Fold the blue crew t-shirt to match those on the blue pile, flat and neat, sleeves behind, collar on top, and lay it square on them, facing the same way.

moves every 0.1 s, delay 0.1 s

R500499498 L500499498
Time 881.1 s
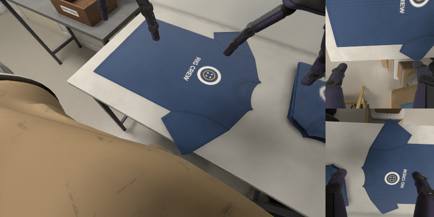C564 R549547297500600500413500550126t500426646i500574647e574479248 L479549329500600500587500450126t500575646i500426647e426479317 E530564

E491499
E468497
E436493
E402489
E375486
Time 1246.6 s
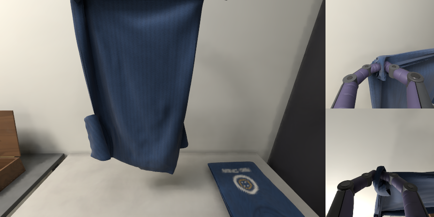C521 R532458354466508594500600491000t500489644i500506643e587488262 L444458354538508592593497462000t500513644i500497642e397491257 E500521

hold
hold
hold
hold
hold
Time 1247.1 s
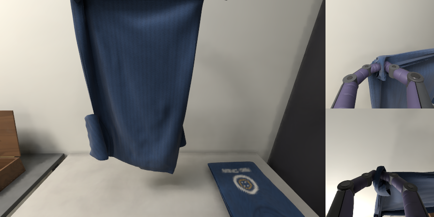C521 R532458354466508594500600491000t500489644i500506643e587488262 L444458354538508592593497462000t500513644i500497642e397491257 E500521

hold
hold
hold
hold
hold
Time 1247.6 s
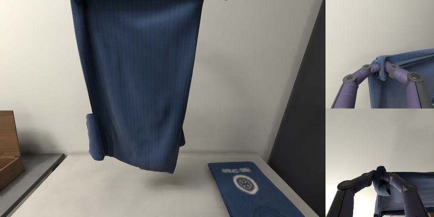C521 R532458354466508594500600491000t500489644i500506643e587488262 L444458354538508592593497462000t500513644i500497642e397491257 E500521

hold
hold
hold
hold
hold
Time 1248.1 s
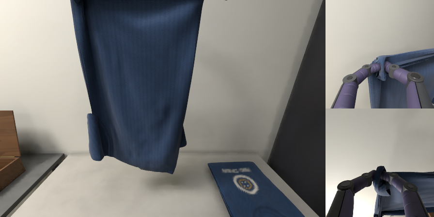C521 R532458354466508594500600491000t500489644i500506643e587488262 L444458354538508592593497462000t500513644i500497642e397491257 E500521

hold
hold
hold
hold
hold
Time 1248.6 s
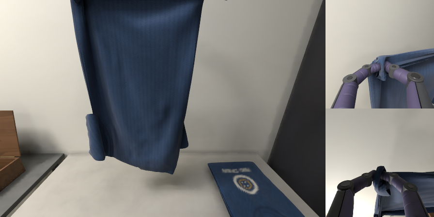C521 R532458354466508594500600491000t500489644i500506643e587488262 L444458354538508592593497462000t500513644i500497642e397491257 E500521

hold
hold
hold
hold
hold
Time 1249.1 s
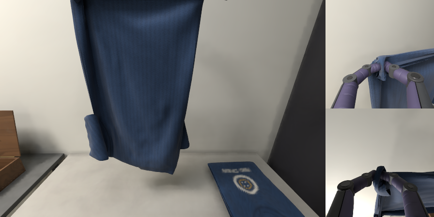C521 R532458354466508594500600491000t500489644i500506643e587488262 L444458354538508592593497462000t500513644i500497642e397491257 E500521

hold
hold
hold
hold
hold
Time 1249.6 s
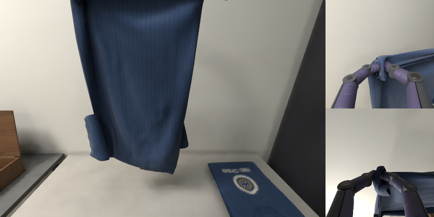C521 R532458354466508594500600491000t500489644i500506643e587488262 L444458354538508592593497462000t500513644i500497642e397491257 E500521

hold
hold
hold
hold
hold
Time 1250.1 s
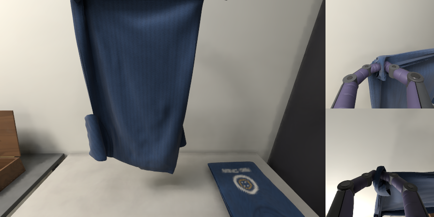C521 R532458354466508594500600491000t500489644i500506643e587488262 L444458354538508592593497462000t500513644i500497642e397491257 E500521

hold
hold
hold
hold
hold
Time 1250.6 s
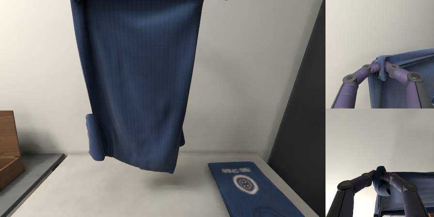C521 R532458354466508594500600491000t500489644i500506643e587488262 L444458354538508592593497462000t500513644i500497642e397491257 E500521

hold
hold
hold
hold
hold
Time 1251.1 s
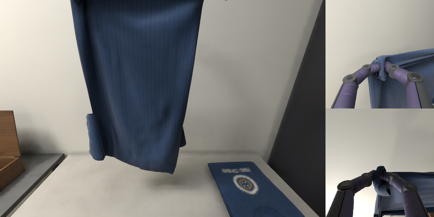C521 R532458354466508594500600491000t500489644i500506643e587488262 L444458354538508592593497462000t500513644i500497642e397491257 E500521

hold
hold
hold
hold
hold
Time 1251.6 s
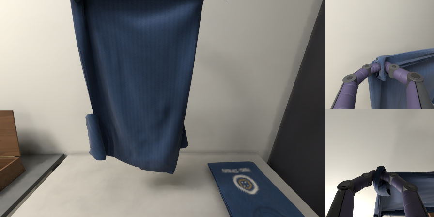C521 R532458354466508594500600491000t500489644i500506643e587488262 L444458354538508592593497462000t500513644i500497642e397491257 E500521

hold
hold
hold
hold
hold
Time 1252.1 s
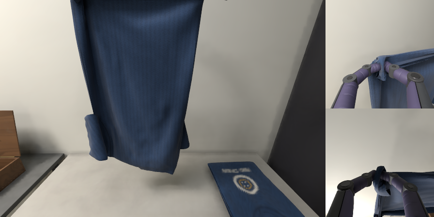C521 R532458354466508594500600491000t500489644i500506643e587488262 L444458354538508592593497462000t500513644i500497642e397491257 E500521

hold
hold
B500501502
B501503510
Li500531478 B502506523
B503510536
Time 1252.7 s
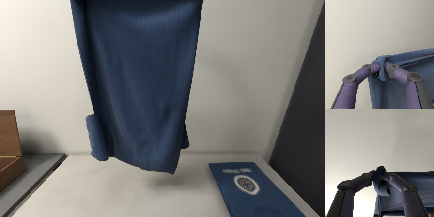C521 R532458354466508594500600491000t500489644i500506643e586488262 L444458354538508592593498462000t500513644i500497642e396491257 E500521

R499499500500500500500 B504514548
B504517558
Rt500527484 Lt500472484 B505519567
B505520571
B505522576
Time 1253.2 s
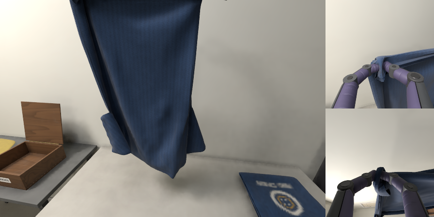C521 R532458354465508593500600491000t500489644i500506643e584488265 L444458355538508592593498462000t500513644i500497642e394491254 E500521

B506523580
B506523579
B505522575
B505520570
R503499497 B505518562
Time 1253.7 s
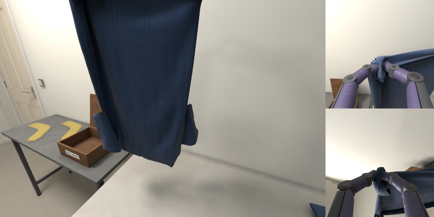C521 R532458354465508593500600491000t500489644i500506643e584488265 L444458354538508592593497462000t500513644i500497642e394491254 E500521

B504516554
B503512541
B502509531
B501505517
hold
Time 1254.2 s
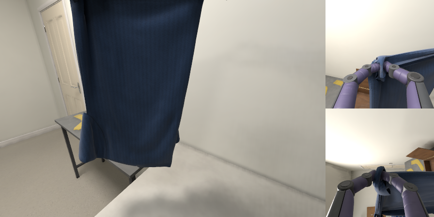C521 R532458354466508594500600491000t500489644i500506643e587488263 L444458354538508592592497462000t500513644i500497642e396491256 E500521

hold
hold
hold
hold
hold
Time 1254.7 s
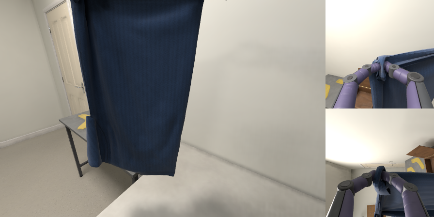C521 R532458354465508593500600491000t500489644i500506643e587488262 L444458354538508592593498462000t500513644i500497642e396491257 E500521

hold
hold
R501499498500500500500 L501499498500500500500
hold
hold
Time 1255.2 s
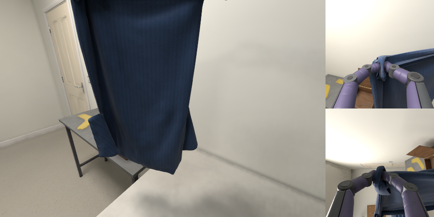C521 R532458354465508593500600491000t500489644i500506643e587488262 L444458354538508592593498462000t500513644i500497642e397491257 E500521

hold
hold
R505502506501501500500 L505501499
R507505513502502500500 L509504500500499500500
R509507518503503500500 L513507502
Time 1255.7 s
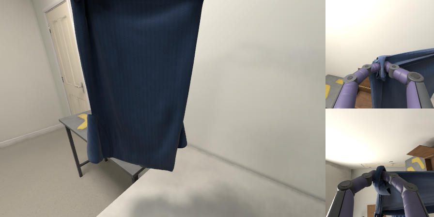C521 R532458355466508594499600491000t500489644i500506642e587488263 L444458354538508592592498462000t500513644i500497642e397491257 E500521

R510508519504504500500 L514507502500499499500
R511509521504504500500 L515508501499499499500
R511509522504504500500 L516508500499498499500
R511509524505504500500 L517509501
R511510526505505500500 L518510501
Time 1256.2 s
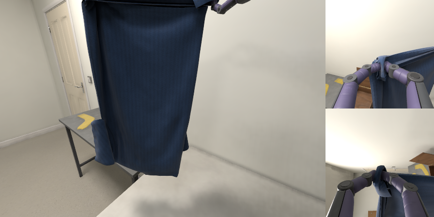C521 R536462364470503595499600496000t500489644i500506642e589492268 L450462356537508593593498464000t500513644i500496642e398491259 E500521

R512512527505505501500 L518511502500499499500
R511511527505505501500 L518511502500498499500
R512512528505505500500 L519510501
R512512528506505500500 L520511501499499499500
R512512528506505500500 L520511501499499499500
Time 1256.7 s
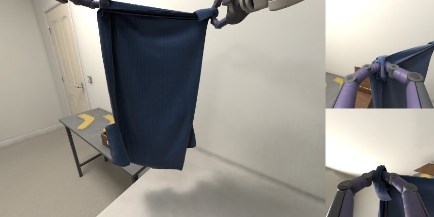C521 R542468380479494598498600505000t500489644i500506642e589498275 L460468357534508594594497466000t500513644i500496642e401491262 E500521

R513512528505505500500 L520511501499498499500
R512511527505505500500 L518510501
R511510526505505501500 L518510500500499500500
R510510525505505501500 L517510500500499500500
R510510523505505500500 L515509501500499499500
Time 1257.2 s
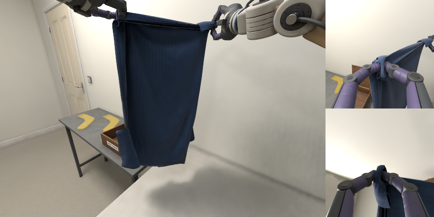C521 R548473395487486598498599514000t500489644i500506642e586505282 L470473359532509594595496468000t500513644i500496642e407491265 E500521

R510510522505505500500 L514508500499499499500
R509509520504504500500 L513507500499499499500
R509508517503504500500 L512507499500499499500
R508506514503503500500 L510506499500499499500
R505505509 L506504498
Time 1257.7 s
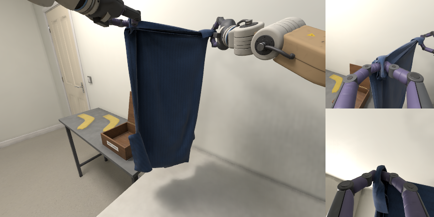C521 R552478406493479598498598521000t500489644i500506642e578512288 L477478360530509595595495470000t500513644i500497642e412490267 E500521

R504502502501502500500
R503501499501502500500
hold
L499499497
hold
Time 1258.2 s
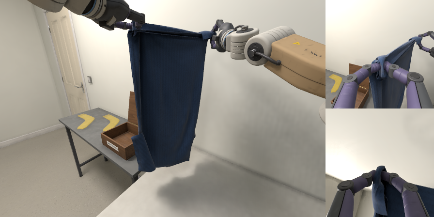C521 R553479409495477597498597523000t500489644i500506642e574514289 L479479361530509595595495470000t500513644i500497642e414490268 E500521

hold
E499502
E492519
E483542
E477560
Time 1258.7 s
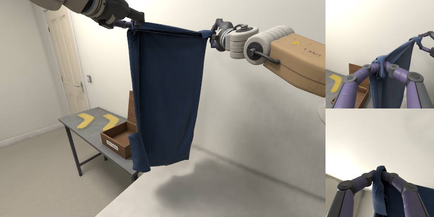C522 R552478409494477597498597523000t500489644i500506642e573514290 L478479360529509595596495471000t500513644i500497642e413490267 E500522

E479555
hold
hold
hold
hold
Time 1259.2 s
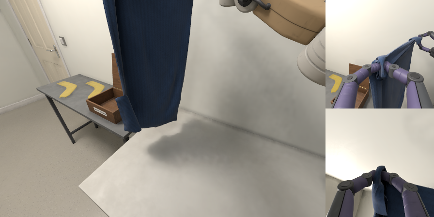C536 R535473415485477596496597522000t500489644i500506642e567508298 L466473359520509598598495480000t500513644i500497642e410484260 E494535

R503501498
hold
hold
hold
hold
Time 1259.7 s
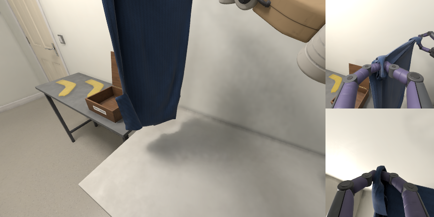C536 R534473415485477596496597522000t500489644i500506642e567508298 L465473359520509598598495480000t500513644i500497642e410484260 E494535

hold
hold
hold
hold
hold
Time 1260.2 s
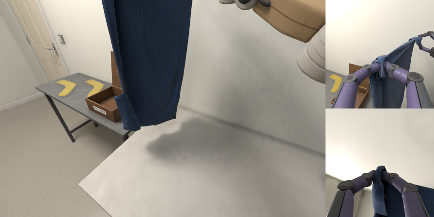C536 R534473415485477596496597522000t500489644i500506642e567508298 L465473359520509598598495480000t500513644i500497642e410484260 E494535

hold
R504505496498501499500 L501504495499500499500
R506509494497501499500 L502508493497500499500
R508511493496501499500 L503510492497500499500
R508512494496501499500 L504510492497501499500
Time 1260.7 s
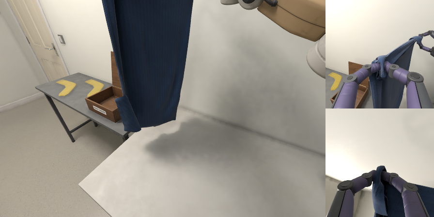C536 R535475413485480597497598520000t500489644i500506642e570507298 L466475358520511597598494480000t500513644i500497642e410484260 E494535

R507513494495501499500 L504511492496501498500
R507513494495501498500 L504512492496500498500
R508513493495501498500 L504513491496500499500
R508513493495502498500 L505513490495501499500
R508514493494502498500 L504513491495501498500
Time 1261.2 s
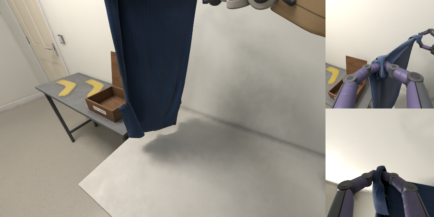C536 R538482410485488598499599512000t500489644i500506642e579506297 L468482355522516596598492480000t500513644i500497642e409485260 E494535

R508514493494501499500 L504515491495501498500
R507515493494501499500 L504515490495501498500
R508516493493501498500 L505515489495501498500
R510516491493502497500 L507515488493502497500
R512515489493502498500e508496496 L508515486491502496500
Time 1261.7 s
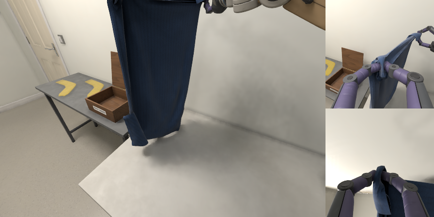C536 R540489407486498599501600502000t500489644i500506642e585506295 L471489352524523594597487478000t500513644i500497642e408485261 E494535

R512515487492502498500 L509515485490503496500
R513515487492502497500 L509515484490503496500
R512515487492502497500 L509516484490503495500
R513515487492502497500 L510515484489503495500
R513517486491502497500 L510516483488503495500
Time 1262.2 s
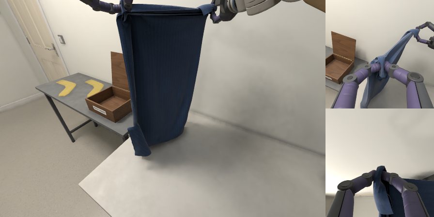C536 R546498400489513599505599488000t500489644i500506642e591504292 L477498345532537587594476476000t500513644i500497642e408486262 E494535

R514518485491502497500 L511518482488503495500
R515519484492502497500 L512519481488502496500
R516520483492501497500 L513520480488501497500
R517521483492501497500 L514521479488501497500
R516522482492501497500 L514522479487502496500
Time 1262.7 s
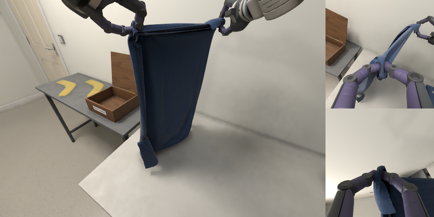C536 R553508393491526596508597475000t500489644i500506642e598504289 L483507338537550578591465479000t500513644i500497642e410487264 E494535

R515522482492502497500 L513522480487501496500
R516522482492502497500 L513522479487501497500
R516522482493501497500 L514522479487502497500i500532477
R516522482492501497500 L514522479487502496500e504505506
R516522482492501497500 L514522479487501496500
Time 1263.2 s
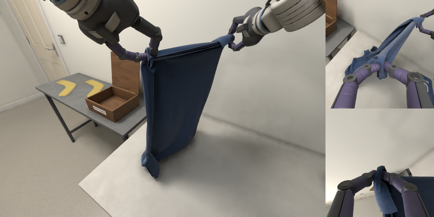C536 R560519383493538592511592463000t500489644i500506643e605506286 L491519328543563565589456485000t500513644i500497642e412488267 E494535

R516521482492502497500 L513522478487501497500
R516522482492501497500 L513523478487501497500
R515522482492501497500e509499492 L513522479487501497500
R515522482493501497500e510497490 L513522479488501497500
R515522481495501497500e511501491 L513523478490501499500
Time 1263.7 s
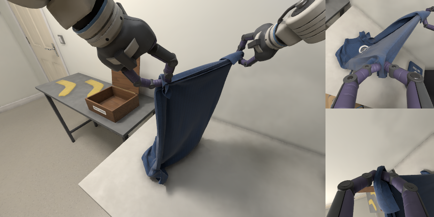C536 R569532373497551586514585450000t500490644i500506643e611507282 L500532318548573548585448495000t500513644i500497642e415491271 E494535

R515524481495501497500e512503490 L514524478491500500500
R516524482495501497500e512504490 L514524479491499500500
R516523482496501497500 L513523479492499500500
R515522482496501497500 L513522479492500501500
R514522483496501497500e511505491 L513522479492500501500
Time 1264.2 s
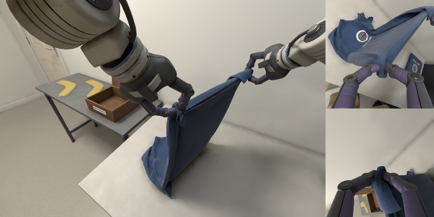C536 R577545363500557582517581444000t500490644i500506643e619509276 L508545308548579538585447503000t500513644i500497642e420495275 E494535

R514521484496500497500e510503490 L512522480492500500500
R513521483496500497500 L511521480492500500500
R513520484496501498500 L511520481493499501500
R513519485497501498500 L511520481493499501500
R513518485497500497500 L510520481493500501500
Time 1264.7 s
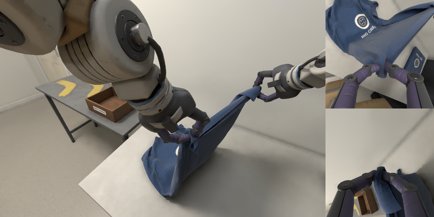C536 R584557355502563578519576438000t500490644i500506643e625513270 L515556300547584528586449510000t500513644i500497642e428499279 E494535

R512518485497500497500 L509518482493500500500
R511517486497501498500 L509518483494500500500
R510517487497501498500 L509517483494500501500
R511516487497500498500 L509517483494500501500
R511515487497500498500 L509516484494499500500
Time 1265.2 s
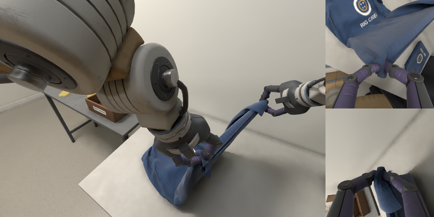C536 R590567347504566575521573434000t500490644i500506643e629519267 L521566292546587519586451515000t500513644i500497642e434503282 E494535

R510514488497501497500 L508515485494499500500
R509513489 L507514485495500501500
R507512490498500498500 L505512486495500501500
R505507493 L503508490
R502502497 L500503494
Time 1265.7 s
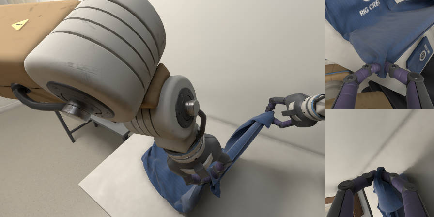C536 R594574342506569572522569431000t500490644i500506643e633524263 L525573287545588512586453520000t500513644i500497643e440508284 E494535

hold
hold
hold
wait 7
R499499501 L497500496
R497499502 L495500497 B499499499
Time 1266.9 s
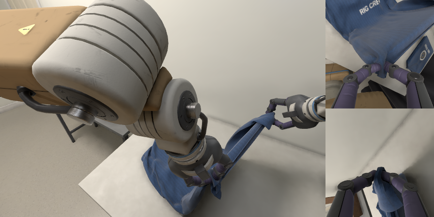C536 R595574341506569572522569431000t500490644i500506643e633524263 L526574287545588512586453520000t500513644i500497643e441508284 E494535

R495498503 L494499498 B498498498
R494498503500499499500 L493499498499499500500 B498497497
R492498505 L492499498 B497496495
R490499507 L490500500 B496495494
R488498507501499499500 L489500500500499501500 B496494494
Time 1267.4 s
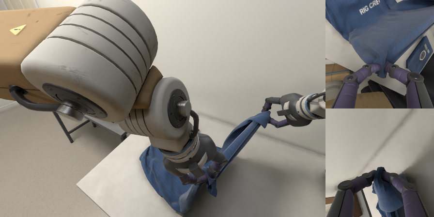C536 R592574343506570571523569431000t500490644i500506643e631523265 L524574288545588513586453521000t500513644i500497643e439509285 E494535

R486498508501498499500e491491510 L487500501500498501500 B495493493
R485499510500498499500 L486499502499498500500 B494493492
R483499510500498500500 L485499502 B494492492
R480498511500498500500 L482499503499498500500 B493491491
R480499512501498499500 L482500504 B493491490
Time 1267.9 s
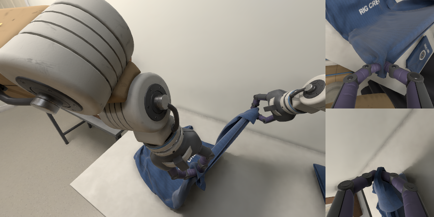C536 R584574349504570572525569432000t500490644i500506643e626518272 L517573291545588514585453523000t500513644i500497643e432509286 E494535

R479499512501497499500 L482500503499498501500 B492490489
R477499513 L480500504499498501500 B492489488
R476498513500497500500 L479500504499497501500 B491488488
R475498514500497500500 L478500504499497500500 B491488487
R473498515501497499500 L477500504500497500500 B491488487
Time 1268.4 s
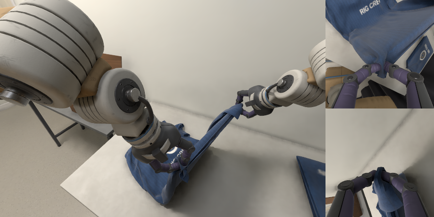C536 R574574355501570572527569433000t500490644i500506643e618514280 L509574295544588516584453527000t500513644i500497643e425510286 E494535

R472499515501497499500 L476499505500497501500 B490488486
R471499515501497500500 L476500505499497501500 B490487486
R471499514501497500500 L476500504499498501500 B490487486
R471499515500497499500e474497516 L476500505499497500500 B489487485
R470499514500497499500e473497515 L475500504499497500500 B489486485
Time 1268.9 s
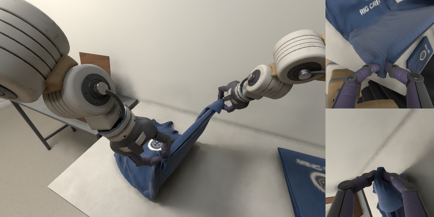C536 R558574364497570572531569434000t500490644i500506643e606512290 L497573300543588518582453531000t500513644i500497643e413511285 E494535

R468499514501496499500e473499514 L473500504499497500500 B489486485
R470499514501496500500 L475500504499497501500 B490486485
R468500514501497500500 L474500504499497501500 B489486485
R469499513501497500500 L475499503499497501500 B489486486
R469499512501497499500 L474499503499497501500 B490486485
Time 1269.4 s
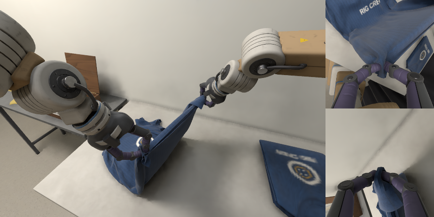C536 R541574371493570571535569436000t500490644i500506643e592511296 L484573304542588520580453536000t500513644i500497643e402513282 E494535

R469499512501497499500 L474500503500497500500 B490486485
R470500512501497500500 L475501503499497500500 B489487485
R470499511501497500500 L476500502499497501500e482501490 B490487486
R471499510501497500500 L477499501499497501500 B490487486
R472500510500497500500 L478499501499497500500 B490488487
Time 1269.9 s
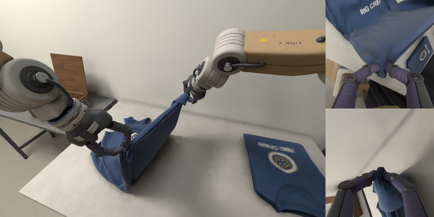C536 R525574378489570571538569438000t500490644i500506643e578513301 L472574308541588523578453540000t500513644i500497642e392515277 E494535

R474500509501497499500 L479500501499497500500 B491489488
R474499509501497499500 L478500501 B492489488
R476500509 L480500500499498501500 B492489488
R478500508501498500500 L482500500499497501500 B492489489
R480499506501498500500 L484500499 B492490490
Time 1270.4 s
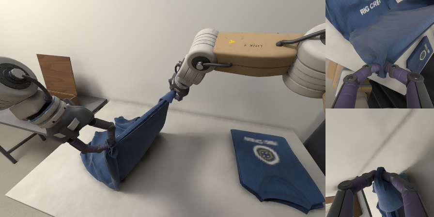C536 R513574382486570570541568440000t500490644i500506643e566515301 L462574310541588524577453544000t500513644i500497643e385517272 E494535

R482499505501498500500 L485499499500498500500 B493491490
R482500505501498499500 L485499499500498500500 B494492491
R484500505 L487500499499498501500 B494493492
R486500505501499500500 L488500498 B495494493
R489499503501498500500 L491499497499499500500 B496494494
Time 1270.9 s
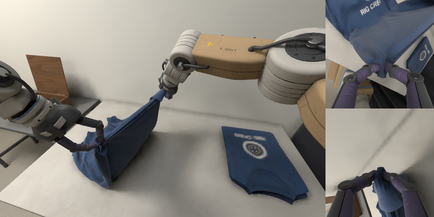C536 R501574386484570570543569441000t500490644i500506643e554518301 L454574311539588526575453547000t500513644i500497642e380519268 E494535

R491500503 L492499498 B496495494
R493500502 L494500498499499501500 B497496495
R495499502 L495500497 B498497497
R497500502 L496499497500499500500 B498497498
R499500500500499500500 L498499497
